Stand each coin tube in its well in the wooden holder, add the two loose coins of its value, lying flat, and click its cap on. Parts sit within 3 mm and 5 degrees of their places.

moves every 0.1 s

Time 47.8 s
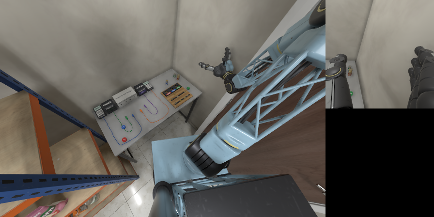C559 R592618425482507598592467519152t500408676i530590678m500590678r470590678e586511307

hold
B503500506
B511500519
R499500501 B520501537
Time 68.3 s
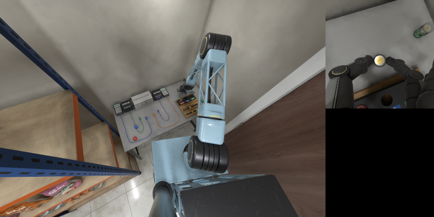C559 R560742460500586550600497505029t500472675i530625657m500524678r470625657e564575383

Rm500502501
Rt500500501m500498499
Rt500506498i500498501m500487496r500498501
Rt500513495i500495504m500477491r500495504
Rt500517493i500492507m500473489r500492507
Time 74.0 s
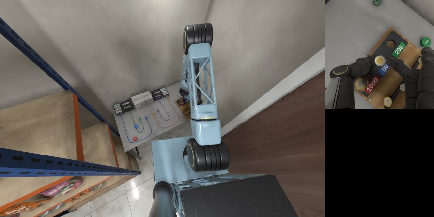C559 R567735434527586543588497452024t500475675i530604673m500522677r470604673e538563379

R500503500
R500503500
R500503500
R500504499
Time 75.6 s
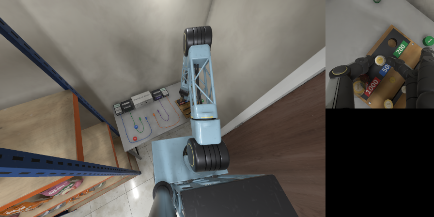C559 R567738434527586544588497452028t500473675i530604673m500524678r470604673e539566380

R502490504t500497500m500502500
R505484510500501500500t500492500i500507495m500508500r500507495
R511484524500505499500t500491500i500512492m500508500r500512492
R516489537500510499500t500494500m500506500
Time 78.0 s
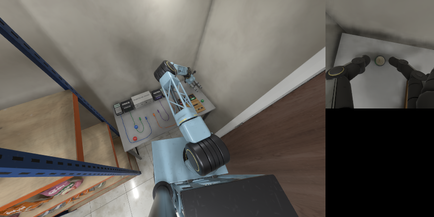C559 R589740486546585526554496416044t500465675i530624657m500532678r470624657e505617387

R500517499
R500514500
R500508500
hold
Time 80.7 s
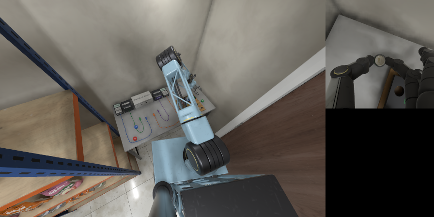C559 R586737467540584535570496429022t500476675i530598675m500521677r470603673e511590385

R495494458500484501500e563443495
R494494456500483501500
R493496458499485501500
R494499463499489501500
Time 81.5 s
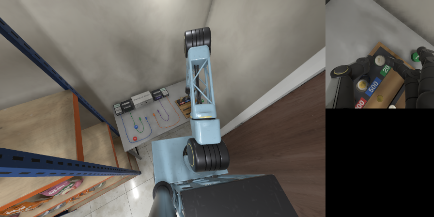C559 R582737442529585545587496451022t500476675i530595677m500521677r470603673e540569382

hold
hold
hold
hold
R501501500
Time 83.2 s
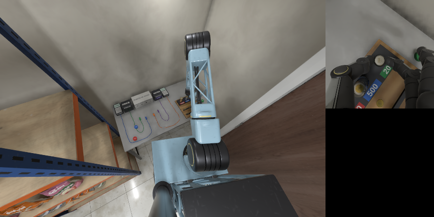C559 R583742442529585545587496451022t500476675i530595677m500521677r470603673e542573384

hold
hold
Rt500508497m500487495r500503498
R500499500t500501500m500499500r500501500
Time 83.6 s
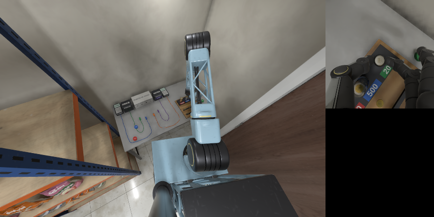C559 R583742442529585545587496451023t500475675i530595677m500521677r470602674e542573384

Rt500499500m500501500
R500498500
Rt500499500
R500497500t500499500i500502499m500501500
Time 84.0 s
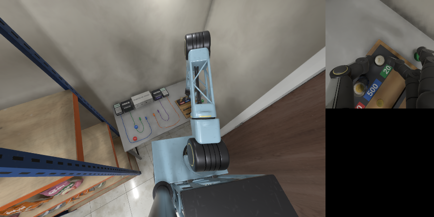C559 R583742442529585545587496451027t500474675i530595677m500523678r470603673e542573384

R500490499499499501500t500495500i500505497m500505500r500503498
R500481496t500493500i500517491m500507500r500512492
R499472489497496503500t500495500i500519488r500513491
R497468482495494505500i500516490m500503500r500511492
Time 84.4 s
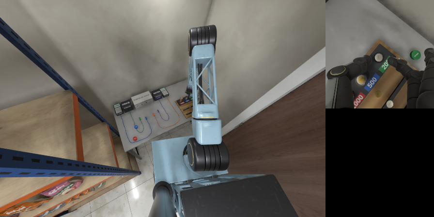C559 R582733439525586544589497454039t500468676i530611668m500530678r470614666e545566380

R497468477493493506500i500514490r500507495
R496472474493493506500i500511492
R495478476495494504500i500508494r500505496
R496484480497496502500r500507494
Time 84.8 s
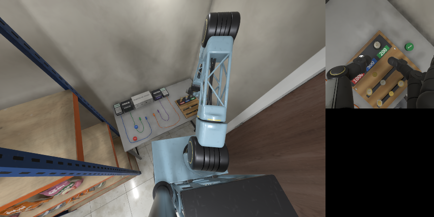C559 R580723430516591539592500462039t500468676i530623658m500530678r470620661e556551371

R498492488
R499497495499500501500i500501499
Rr500502498
hold
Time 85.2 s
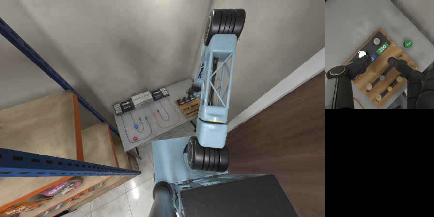C559 R580722428515591538593500462039t500468676i530624657m500530678r470624658e557548369

hold
Rt500497501m500503501r500502498
Rt500483506m500517505
Rt500461506m500537505
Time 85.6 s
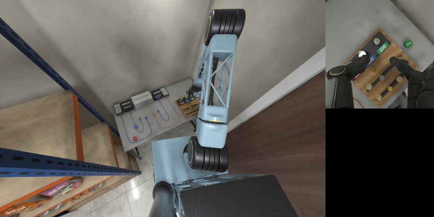C559 R580722428515591538593500462056t500460679i530624657m500539681r470623659e557548369

Rt500446500m500552500
Rt500457497m500544496
Rt500474495
Rt500484495
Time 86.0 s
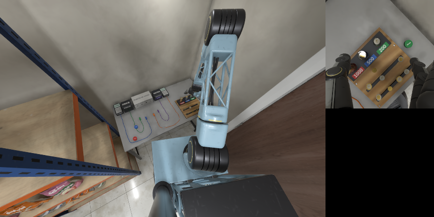C559 R580722428515591538593500462152t500413678i530624657m500588679r470623659e557548369

hold
Rt500495498
R499501499t500503499m500497499r500502498
R499503498t500508500m500494500
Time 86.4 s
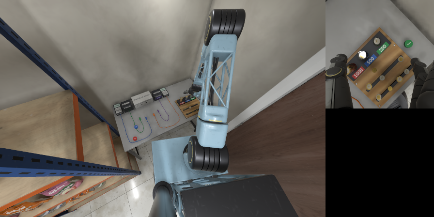C559 R580722427515591538593500462152t500410677i530624657m500587679r470622659e557548369

R499505496t500510499m500491499
R499506494t500510499m500490499
R499507493499497500500t500509499m500490499
R499508492497494501500t500508500m500490500
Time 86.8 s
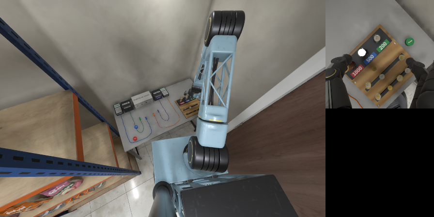C559 R580724425514592538594500465130t500421676i530624657m500575678r470622660e559550370

R500509492496491502500t500507500m500490500
R500509491495489502500t500507500m500489500
R499508491495488502500t500507500m500489500
R498508492494488502500t500507500m500488500
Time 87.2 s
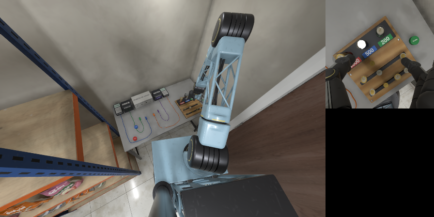C559 R579728422507594533598500479110t500429676i530624657m500562678r470622660e567551369

R499508493494489501500t500507500m500488500
R499508493494489501500t500508500m500488500
R499507493494488501500t500509500m500488498
R500507493494488501500t500509500m500488493
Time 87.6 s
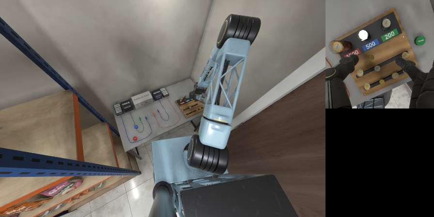C559 R579731419501597525600500496087t500437676i530624657m500547677r470622660e574553369

R500507493495488501500t500509500m500489488
R499508494495489500500t500509500m500490485
R498508494494489500500t500509500m500490489
R498508494494489500500t500509498m500490494
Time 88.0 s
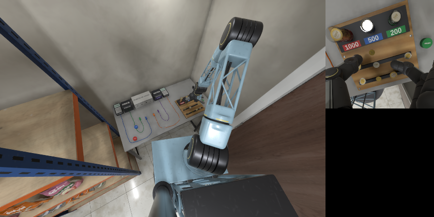C559 R578735416498598517599500512063t500447676i530624657m500533661r470622660e578556370

R499507493494488499500t500510492m500490498
R499507493495488499500t500511487m500494499
R498508493495488499500t500511484m500494500
R499509493494489499500t500511488m500495500
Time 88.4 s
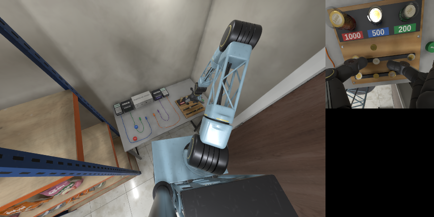C559 R578738413497599510596500528040t500462662i530624657m500525660r470622660e580559371

R499509493494489498500t500509493
R498509493495489498500t500508498e497508506
R497509493495490498500t500506500e498508506
R499509494496491498500t500505501
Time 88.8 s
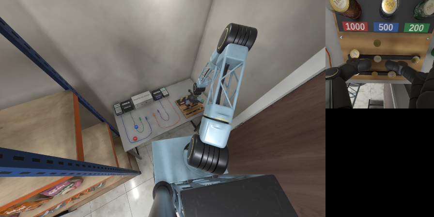C559 R577742410499600502591500542028t500471658i530624657m500522660r470622660e579562373

R499508495497493498500t500506501
R499507495t500505500
R499506496t500501499m500497499
R500506496500500500500t500503498i500496504m500492497r500500499
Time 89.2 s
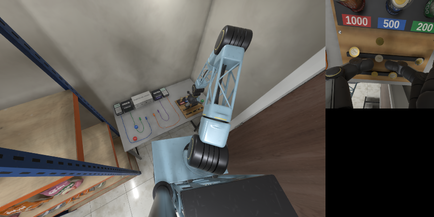C559 R576745408500600500589500546022t500475658i530624657m500520660r470622660e577565375

R500505498t500502500i500500499m500500499r500503497
R500503499i500501499m500502501r500505496
R500502500r500505496
Rm500502501r500505496
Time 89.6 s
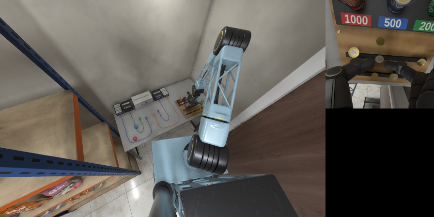C559 R576746408500600500589500546021t500477658i530625657m500520660r470624658e577566376

Rr500501499
hold
hold
R500501499
R500503499
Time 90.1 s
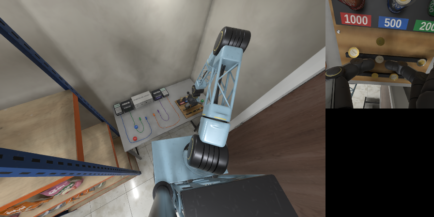C559 R576747407500600500589500546021t500477658i530625657m500521660r470625657e577566376

R501504500
R501505500
R501505500
R500505499
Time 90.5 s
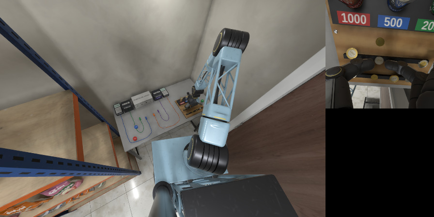C559 R577748408500600500589500546021t500477658i530625657m500521660r470625657e577568377

R500505500
R500505500
R500505500
R500504500
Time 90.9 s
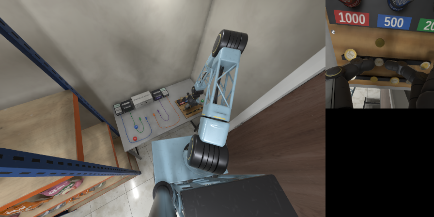C559 R577750408500600500589500546021t500477658i530625657m500521660r470625657e577569378

R500500500
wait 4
Rt500499500
Rt500502500m500498500
Rt500505500m500495500
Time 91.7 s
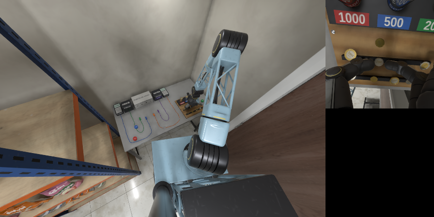C559 R577750408500600500589500546020t500477658i530625657m500520660r470625657e577569378

hold
Rt500504500m500495500
Rt500499500m500499500
Rt500500499i500497503m500497498r500498502
R499500500t500501499i500493506m500496498r500494505
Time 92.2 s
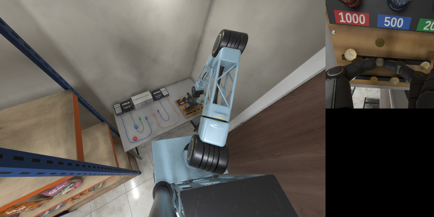C559 R577750408500600500589500546015t500480658i530625657m500518660r470625657e577569378

R499498500t500502499i500493506m500496498r500493506
R500494500i500493506r500493506
R501488503i500492506r500493506
R502481508501502501500
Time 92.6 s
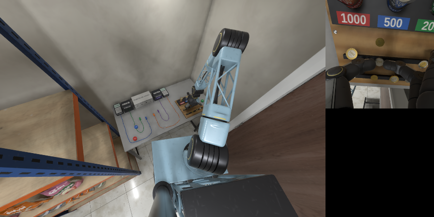C559 R577748408500600500589500546015t500479658i530616664m500517660r470617664e577567377

R504477520505510502500i500497502r500498502
R508476531509520504500i500497502
R509479540512526504500i500497502
R510483543514529503500
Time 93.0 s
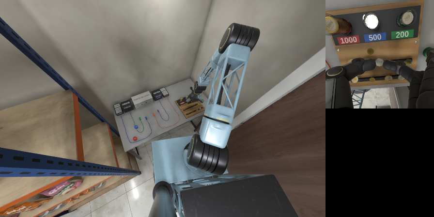C559 R579739419497599511597500525015t500479658i530611668m500517660r470613667e581561372

R508486545515529502500
R507489543515528501500i500498501r500501499
R508495539512523499500
R507501533509516498500
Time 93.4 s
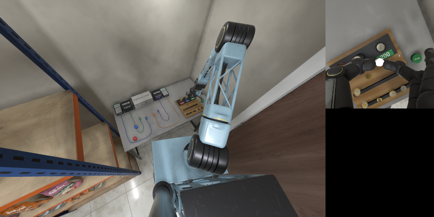C559 R583734437503595530599501487015t500479658i530608669m500517660r470611668e574561374

R504509522505508498500i500497501
R502513511502503499500
R501512503
R500508501
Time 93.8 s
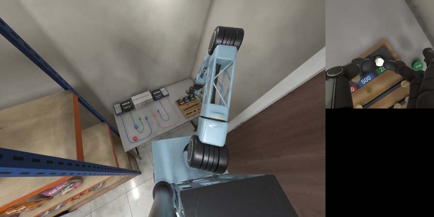C559 R584738443507594533598500479015t500479658i530605671m500517660r470609669e570566378

hold
R500501500
hold
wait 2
R499500499
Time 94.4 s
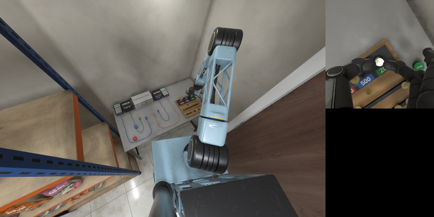C559 R584739443507594533598500480015t500479658i530605671m500517660r470609669e570567378

hold
R499501500
hold
hold
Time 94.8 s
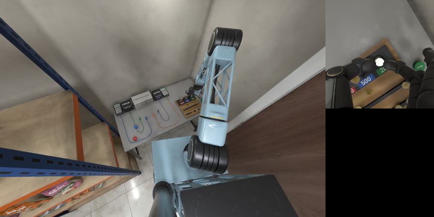C559 R584739443507594533598500480015t500480658i530605671m500517660r470609669e570567378

hold
Rt500501499m500498499r500502498
R500500500t500501500m500499500r500501500
R500499500t500499500m500501500
Rr500502499
